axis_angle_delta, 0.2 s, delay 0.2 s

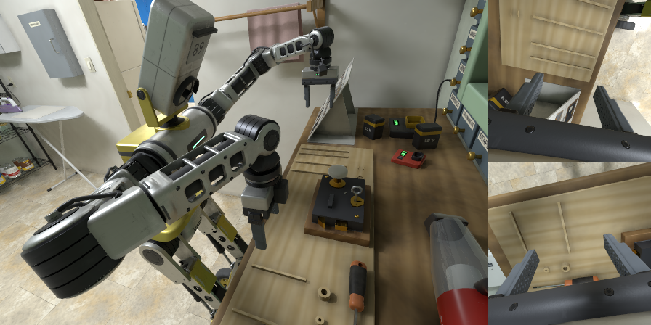R 369 -215 150, 0 0 -100, 4 100 0, 90. L 434 310 220, 0 0 -100, -100 9 0, 70. Base. Camera 491 -573 539, -33 79 -52, 94 31 -14

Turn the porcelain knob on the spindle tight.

done
